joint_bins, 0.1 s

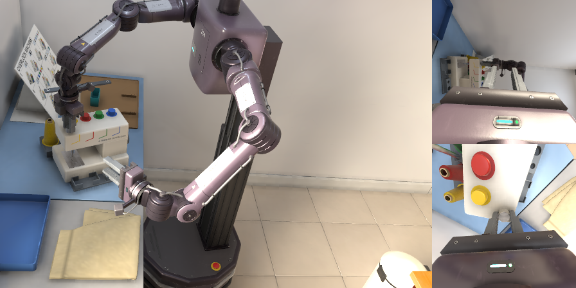R joints 87 -6 -110 44 -74 12 109, 576 13 234, 0 -1 -100, -55 84 -1, 25. L joints 68 86 -117 82 56 57 7, 485 394 379, 56 -83 0, 0 -1 100, 32. Torso joints 872. Base. Camera 627 1388 1282, -33 -72 -61, -94 28 18

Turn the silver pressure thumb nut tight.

128 128 128 129 128 128 166 0 128 128 128 128 128 128 128 75 128 128 128 128
